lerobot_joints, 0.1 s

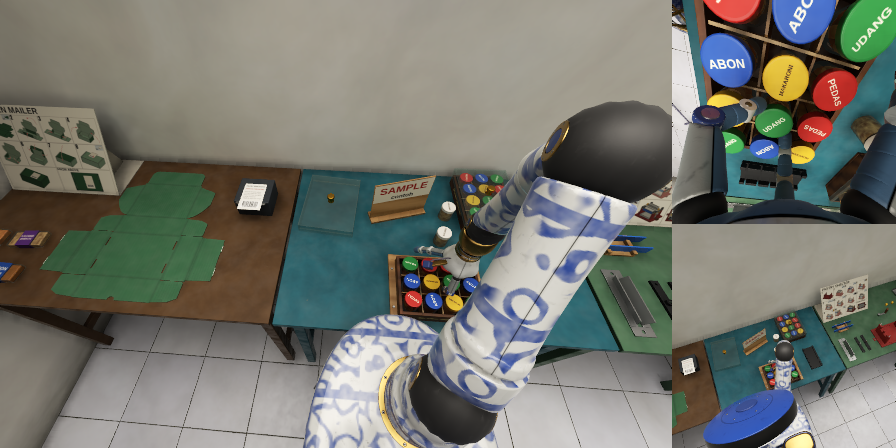R joints 25 29 3 133 -4 18 -4, 367 -127 70, 0 0 -100, 97 -25 0, 101, tips 0 -31 145, 97 56 128, -28 18 147. Torso joints 581. Base. Camera 12 157 796, 58 5 -81, 8 -100 0
{"j1.pos": 25.0, "j2.pos": 29.2, "j3.pos": 2.9, "j4.pos": 132.6, "j5.pos": -4.4, "j6.pos": 18.2, "j7.pos": -3.6, "grip.pos": 71, "thumb_x.pos": 0.0, "thumb_y.pos": -30.6, "thumb_z.pos": 145.4, "index_x.pos": 96.6, "index_y.pos": 55.9, "index_z.pos": 127.5, "middle_x.pos": -27.8, "middle_y.pos": 17.9, "middle_z.pos": 147.3, "t1.pos": 581.2, "forward.pos": 0.0, "left.pos": 0.0, "turn_left.pos": 0.0}

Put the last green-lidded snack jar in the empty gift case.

{"j1.pos": 24.9, "j2.pos": 29.3, "j3.pos": 2.8, "j4.pos": 132.7, "j5.pos": -4.4, "j6.pos": 18.0, "j7.pos": -3.5, "grip.pos": 61, "thumb_x.pos": 0.0, "thumb_y.pos": -26.4, "thumb_z.pos": 143.9, "index_x.pos": 97.8, "index_y.pos": 56.5, "index_z.pos": 126.2, "middle_x.pos": -23.2, "middle_y.pos": 12.2, "middle_z.pos": 145.6, "t1.pos": 581.2, "forward.pos": 0.0, "left.pos": 0.2, "turn_left.pos": 0.0}
